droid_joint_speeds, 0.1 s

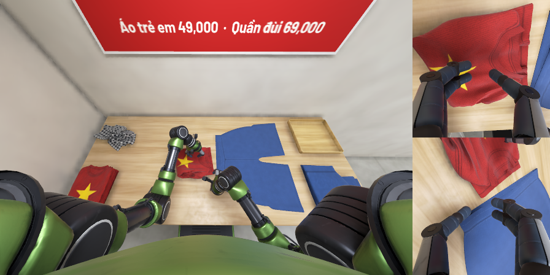R joints -34 -24 129 19 -99 52, 327 -46 900, 53 11 -84, 81 -35 47, 34, tips 0 -26 145, 12 25 146, -12 25 146. L joints -11 7 96 41 -101 98, 481 71 875, -1 0 -100, -21 -98 0, 28, tips 0 22 144, 12 -24 145, -12 -23 145. Torso joints 686. Base. Head 0 57. Camera 102 0 1678, 54 0 -84, 0 -100 0

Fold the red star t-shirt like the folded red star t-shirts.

[0.09, 0.08, -0.03, 0.22, -0.02, 0.55, 0.73, 0.000, 0.000, 0.000, 0.000, 0.000, 0.000, 0.000, 0.000, 0.000, -0.03, 0.02, -0.01, 0.03, 0.19, 0.10, 0.73, 0.000, 0.000, 0.000, 0.000, 0.000, 0.000, 0.000, 0.000, 0.000, 0.000, 0.000, 0.000, 0.00, 0.00, 0.00]
